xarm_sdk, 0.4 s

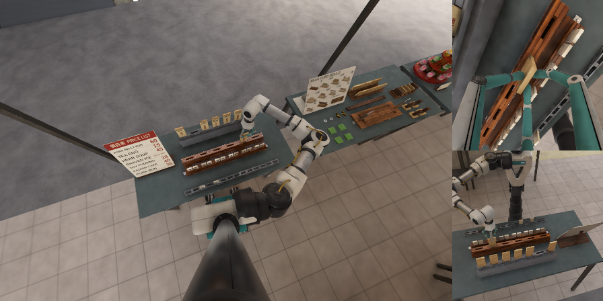R 489 -247 189, 0 0 -100, -99 -14 0, 16, tips 0 -13 200, 14 7 200, -14 7 200. Base. Camera 32 -21 1159, 35 -7 -93, -20 -98 0
arm.set_servo_cartesian([489.2, -247.3, 189.0, 179.9, 0.2, -81.7])
arm.set_gripper_position(79)
arm.move_thumb(0.0, -12.6, 200.5)
arm.move_index(14.0, 7.3, 200.4)
arm.move_middle(-13.6, 7.1, 199.7)
base.move(0.0, 0.0, 0.0)

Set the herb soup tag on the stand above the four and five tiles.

arm.set_servo_cartesian([488.5, -246.9, 185.1, 180.0, 0.2, -81.7])
arm.set_gripper_position(75)
arm.move_thumb(0.0, -11.6, 200.5)
arm.move_index(14.0, 7.3, 199.4)
arm.move_middle(-13.6, 8.1, 199.7)
base.move(-0.1, 0.0, 0.0)
